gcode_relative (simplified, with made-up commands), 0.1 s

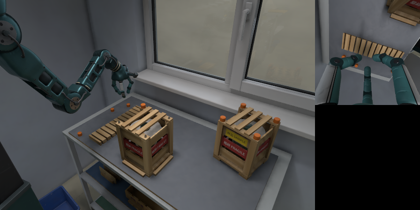R 555 -67 232, 8 -1 -100, -87 48 -7, 32, tips 0 -25 152, 21 12 152, -21 12 152. Base. Camera -281 -651 775, 77 36 -53, 40 -92 -4

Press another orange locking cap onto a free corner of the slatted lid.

G91 G1 X11.7 Y21.8 Z-12.5 A-0.2 B-0.4 C3.5 S32.3
